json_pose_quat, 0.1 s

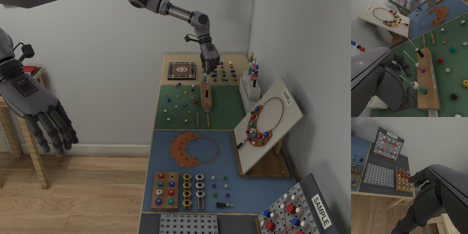R 430 -400 373, 0 0 -100, 100 0 0, 96, tips 15 -12 123, 26 105 124, 5 106 125, -16 106 122, -40 102 103. L 376 542 109, 2 -3 -100, -77 64 -3, 11, tips 15 -28 108, 22 -65 110, 5 -44 74, -11 -40 66, -27 -38 59. Base. Camera 942 -742 777, -42 72 -55, 87 49 -1
{"right": {"position": [0.430, -0.400, 0.373], "rotation": [0.000, -0.707, -0.707, 0.000], "gripper": 0.096, "thumb": [0.015, -0.012, 0.123], "index": [0.026, 0.105, 0.124], "middle": [0.005, 0.106, 0.125], "ring": [-0.016, 0.106, 0.122], "little": [-0.040, 0.102, 0.103]}, "left": {"position": [0.376, 0.542, 0.109], "rotation": [0.003, -0.424, 0.905, -0.015], "gripper": 0.011, "thumb": [0.015, -0.028, 0.108], "index": [0.022, -0.065, 0.110], "middle": [0.005, -0.044, 0.074], "ring": [-0.011, -0.040, 0.066], "little": [-0.027, -0.038, 0.059]}, "base": [0.000, 0.000, 0.000]}

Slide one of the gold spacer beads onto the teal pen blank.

{"right": {"position": [0.430, -0.399, 0.373]}, "left": {"position": [0.375, 0.543, 0.145], "rotation": [0.003, -0.424, 0.905, -0.016], "thumb": [0.015, -0.029, 0.108], "middle": [0.005, -0.044, 0.073]}}
